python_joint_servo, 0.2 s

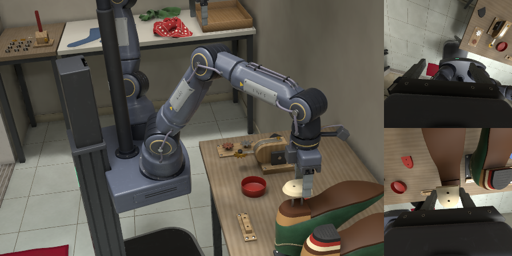R joints 24 22 -50 61 11 85 -53, 295 -647 259, 1 0 -100, -27 -96 -1, 56. L joints -32 6 2 69 -18 115 28, 339 163 465, 0 0 -100, 0 -100 0, 110. Torso joints 482. Base. Camera -251 -1455 990, 27 82 -50, 94 -35 -7
right.servo_j([0.419, 0.390, -0.877, 1.058, 0.184, 1.490, -0.919])
right.gripper.move(0.056)
left.servo_j([-0.563, 0.105, 0.043, 1.212, -0.320, 2.010, 0.496])
left.gripper.move(0.110)
torso.move(0.482)
base.move(0.000, 0.000, 0.000)

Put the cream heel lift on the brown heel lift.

right.servo_j([0.460, 0.407, -0.864, 1.074, 0.192, 1.454, -0.989])
right.gripper.move(0.046)
